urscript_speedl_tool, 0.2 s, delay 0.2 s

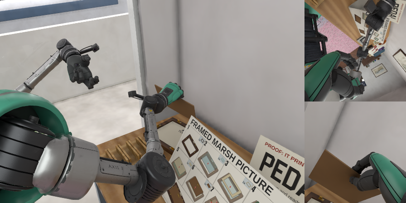R 54 488 956, 29 70 65, 55 -68 49, 0, tips 16 40 124, 23 54 125, 8 53 125, -10 43 56, -22 42 51. L -220 270 770, 49 -38 -79, -17 -93 34, 51, tips 15 -14 124, 24 -79 125, 6 -80 125, -10 -41 66, -22 -39 60. Base. Camera 714, -4 46 89, 100 8 0

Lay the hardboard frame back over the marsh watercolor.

speedl(in_tool([-0.008, -0.040, 0.079, 0.07, -0.12, 0.06]), a=5) # right
rq_move(255) # right
set_thumb([0.000, 0.000, 0.000]) # right
set_index([0.000, 0.000, 0.000]) # right
set_middle([0.000, 0.000, 0.000]) # right
set_ring([0.000, 0.000, 0.000]) # right
set_little([0.000, 0.000, 0.000]) # right
speedl(in_tool([0.000, 0.000, 0.000, 0.00, 0.00, 0.00]), a=5) # left
rq_move(120) # left
set_thumb([0.000, 0.000, 0.000]) # left
set_index([0.000, 0.000, 0.000]) # left
set_middle([0.000, 0.000, 0.000]) # left
set_ring([0.000, 0.000, 0.000]) # left
set_little([0.000, 0.000, 0.000]) # left
set_base([0.000, 0.000, 0.00])
